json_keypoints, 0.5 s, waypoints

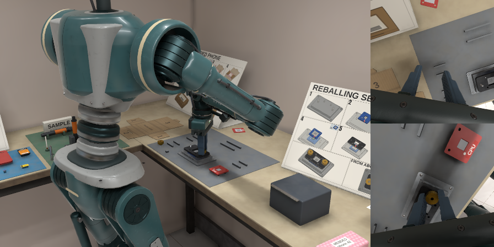R 349 -58 42, 0 0 -100, -90 -43 0, 23. L 502 115 115, 13 -13 -98, -69 -73 1, 40. Base. Camera -632 -934 638, 67 65 -35, 69 -72 -2
{"right": {"points": [348.9, -57.4, 162.3, 368.2, -48.5, 42.2, 329.3, -67.3, 42.3]}, "left": {"points": [486.3, 131.0, 232.6, 481.3, 93.2, 114.9, 522.7, 137.0, 114.6]}, "base": [0.0, 0.0, 0.000]}

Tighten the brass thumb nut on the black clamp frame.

{"right": {"points": [351.4, -57.3, 162.9, 366.3, -34.5, 42.5, 332.6, -82.0, 43.4]}, "left": {"points": [485.8, 130.7, 233.1, 480.9, 93.0, 115.4, 522.2, 136.8, 115.0]}}
